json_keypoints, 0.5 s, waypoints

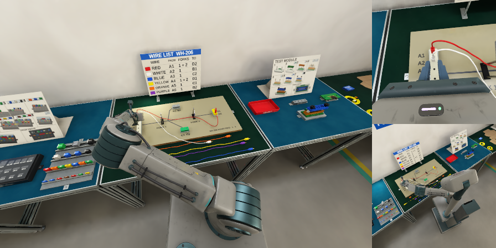R 582 496 927, 65 16 -74, 24 -97 0, 19. Base. Camera -1 153 1604, 62 2 -78, 3 -100 0
{"arm": {"points": [503.8, 476.3, 1016.4, 576.9, 514.5, 927.2, 586.2, 476.7, 927.1]}, "base": [0.0, 0.0, 0.000]}

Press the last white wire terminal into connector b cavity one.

{"arm": {"points": [469.7, 454.4, 1093.8, 538.2, 491.0, 999.9, 549.9, 450.4, 1002.1]}}
